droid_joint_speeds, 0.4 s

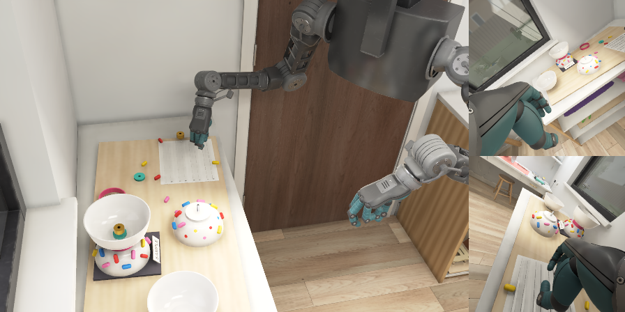R joints -22 15 32 117 51 -77 -46, 361 -423 101, 2 0 -100, 90 44 1, 12, tips 17 28 107, 18 66 108, 6 44 74, -10 41 66. L joints 32 51 -22 115 67 -79 -2, 518 241 313, 0 0 -100, -77 64 0, 40, tips 15 -19 125, 23 -74 125, 6 -74 125, -10 -40 66. Torso joints 458. Base. Camera 1408 492 1183, -62 -46 -63, -62 78 4

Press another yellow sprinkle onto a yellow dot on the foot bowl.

[-0.10, -0.01, -0.08, -0.30, 0.24, 0.10, -0.65, 0.88, 0.000, 0.000, 0.000, 0.000, 0.000, 0.000, 0.000, 0.000, 0.000, 0.000, 0.000, 0.000, 0.00, 0.00, 0.00, 0.00, 0.00, 0.00, 0.00, 0.59, 0.000, 0.000, 0.000, 0.000, 0.000, 0.000, 0.000, 0.000, 0.000, 0.000, 0.000, 0.000, 0.000, 0.000, 0.000, 0.000]
